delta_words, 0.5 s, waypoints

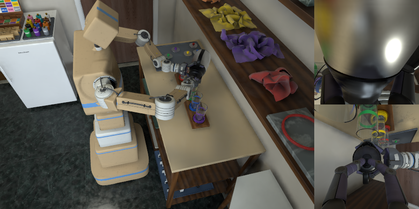R 253 974 1028, 33 45 83, -93 0 37, 5, tips 0 -11 146, 0 11 147. L 304 977 1086, 95 -4 -31, 3 -97 22, 75, tips 0 45 145, 0 -46 145. Base. Camera 1205, 1 77 64, 100 -2 0

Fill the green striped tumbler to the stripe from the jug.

R right 6 away 14 tipaway 0 open 1t500500500i500500500 L up 1 tipaway 2 close 15t500476497i500548488 B500500500
